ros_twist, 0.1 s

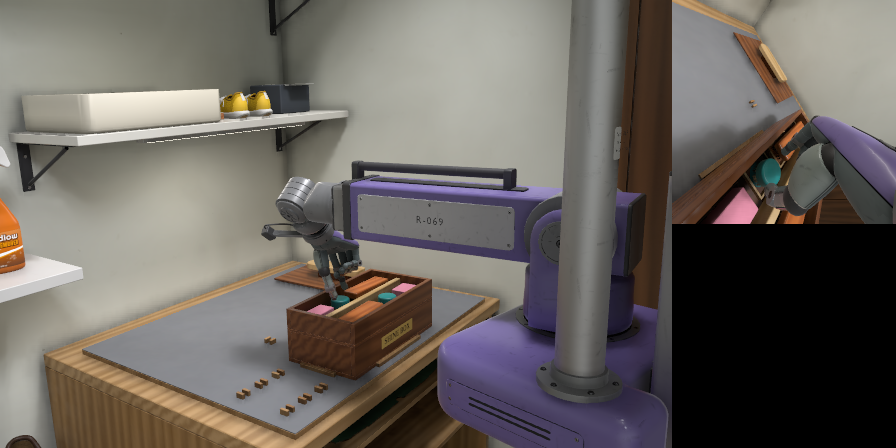R 552 5 132, -19 -9 -98, 46 -89 0, 24, tips 15 18 122, 15 77 123, 7 36 87, -8 31 78, -18 32 70. Base. Camera -354 779 535, 74 -63 -22, -65 -76 -3

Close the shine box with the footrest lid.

twist: {linear: {x: 0.003, y: -0.002, z: 0.068}, angular: {x: 0.00, y: 0.00, z: 0.00}}
gripper: {position: 0.024}
thumb: {thumb_x: 0.000, thumb_y: 0.000, thumb_z: 0.000}
index: {index_x: 0.000, index_y: 0.000, index_z: 0.000}
middle: {middle_x: 0.000, middle_y: 0.000, middle_z: 0.000}
ring: {ring_x: 0.000, ring_y: 0.000, ring_z: 0.000}
little: {little_x: 0.000, little_y: 0.000, little_z: 0.000}
cmd_vel: {linear: {x: 0.000, y: 0.000}, angular: {z: 0.00}}
